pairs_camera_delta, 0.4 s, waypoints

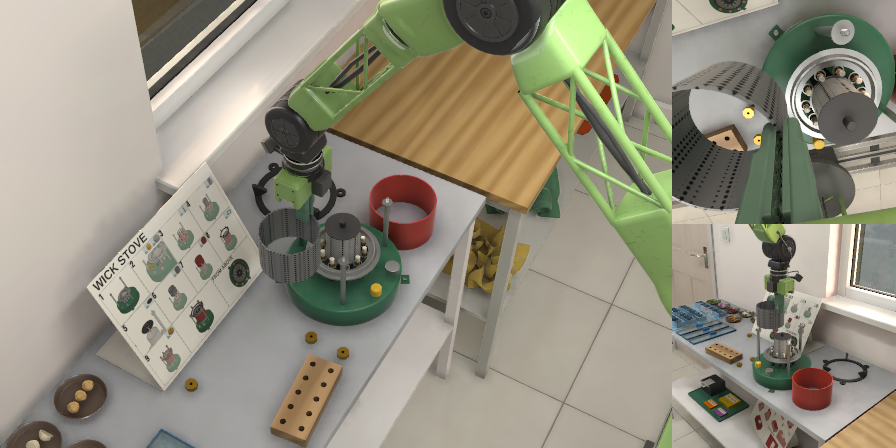R -54 -8 1652, -1 65 76, 50 -65 57, 2. Base. Camera 1445, 0 -66 -75

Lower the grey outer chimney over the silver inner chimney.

position x=+70 y=-67 z=+13 rotation rx=+0.0 ry=+0.1 rz=+0.0 grip=-2 | base forward=+0 left=+0 turn_left=+0.0
